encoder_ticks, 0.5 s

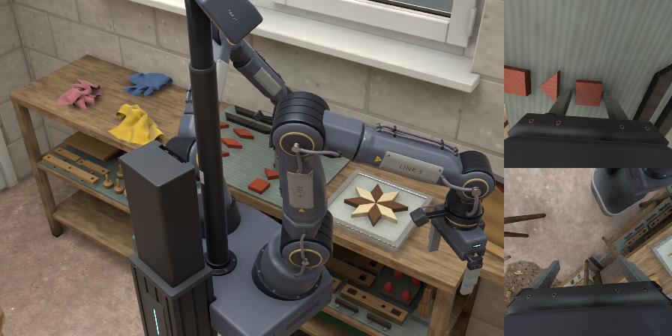R joints 47 -18 -5 108 -14 74 -24, 180 -472 301, -1 0 -100, 44 90 0, 110. L joints 10 42 1 101 -34 38 -55, 467 269 34, 0 0 -100, 95 30 0, 61. Torso joints 491. Base. Camera -657 -836 1174, 53 60 -60, 73 -68 -3
2588,1844,1988,3276,1885,2894,1769,110,2167,2527,2054,3202,1662,2478,1419,61,491,0,0,2048

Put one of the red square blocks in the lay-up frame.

2588,1844,1989,3276,1885,2895,1770,110,2167,2528,2054,3200,1662,2480,1419,43,491,0,0,2048
